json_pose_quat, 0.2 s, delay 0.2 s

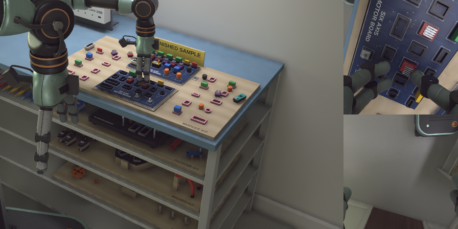R 327 -369 1069, 0 0 -100, 0 100 0, 126, tips 0 -75 146, 12 74 147, -12 74 147. L 382 283 845, 5 -9 -99, 1 100 -9, 26, tips 0 22 145, 12 -22 146, -12 -19 146. Base. Camera 587 -1018 1584, -7 83 -55, 99 13 6
{"right": {"position": [0.327, -0.369, 1.069], "rotation": [0.000, 0.000, -1.000, -0.001], "gripper": 0.126, "thumb": [0.000, -0.075, 0.146], "index": [0.012, 0.074, 0.147], "middle": [-0.012, 0.074, 0.147]}, "left": {"position": [0.382, 0.283, 0.845], "rotation": [0.024, 0.004, 0.999, -0.044], "gripper": 0.026, "thumb": [0.000, 0.022, 0.145], "index": [0.012, -0.022, 0.146], "middle": [-0.012, -0.019, 0.146]}, "base": [0.000, 0.000, 0.000]}

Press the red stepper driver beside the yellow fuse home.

{"right": {"position": [0.328, -0.369, 1.069]}, "left": {"position": [0.382, 0.269, 0.840], "rotation": [0.001, 0.003, 0.998, -0.061], "thumb": [0.000, 0.023, 0.145], "middle": [-0.012, -0.021, 0.146]}}
